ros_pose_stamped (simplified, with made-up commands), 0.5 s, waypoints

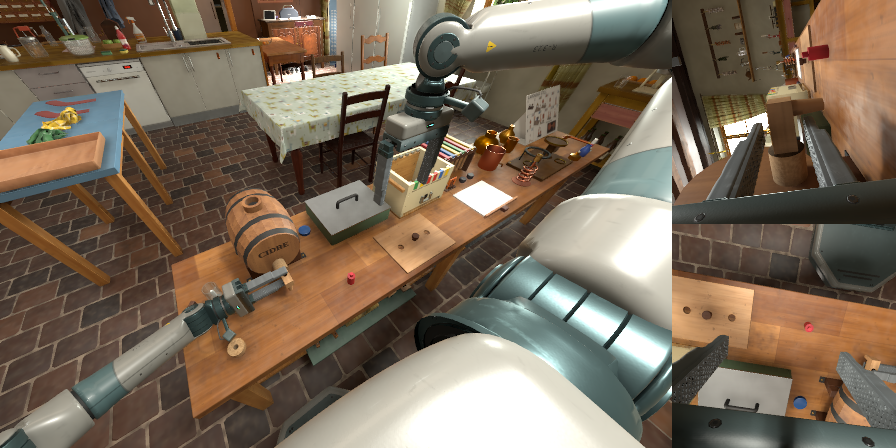R 385 -404 409, 0 0 -100, 0 100 0, 128. L 517 -114 102, -3 -100 0, 0 0 -100, 46. Base. Camera 121 -46 730, 57 -38 -73, -55 -83 0
right_pose: {position: {x: 0.3849, y: -0.4037, z: 0.4092}, orientation: {x: 0.000, y: -1.000, z: -0.001, w: 0.000}}
right_gripper: {position: 0.1280}
left_pose: {position: {x: 0.5168, y: -0.1142, z: 0.1017}, orientation: {x: -0.011, y: -0.705, z: 0.709, w: 0.012}}
left_gripper: {position: 0.0462}
base: {forward: 0.0000, left: 0.0000, turn_left: 0.000}

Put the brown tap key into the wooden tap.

right_pose: {position: {x: 0.3849, y: -0.4037, z: 0.4091}, orientation: {x: 0.000, y: -1.000, z: -0.001, w: 0.001}}
left_pose: {position: {x: 0.4860, y: -0.0309, z: 0.1296}, orientation: {x: -0.102, y: -0.724, z: 0.683, w: 0.010}}
base: {forward: 0.0002, left: -0.0002, turn_left: 0.000}
